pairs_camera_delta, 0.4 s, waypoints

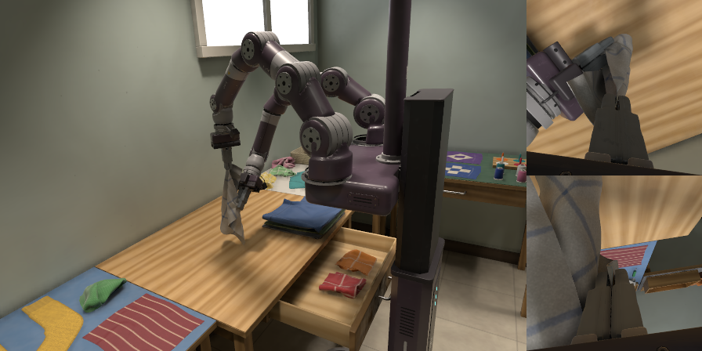R -89 112 1283, -32 86 -39, 87 10 -49, 5. L -126 -35 1256, 7 94 33, -94 17 -28, 2. Base. Camera 1485, -7 -94 -32

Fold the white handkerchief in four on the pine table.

R: position x=+7 y=-10 z=+8 rotation rx=+5.3 ry=+0.6 rz=-2.7 grip=-5 | L: position x=-3 y=+4 z=-7 rotation rx=-0.2 ry=-11.8 rz=-5.0 grip=+2
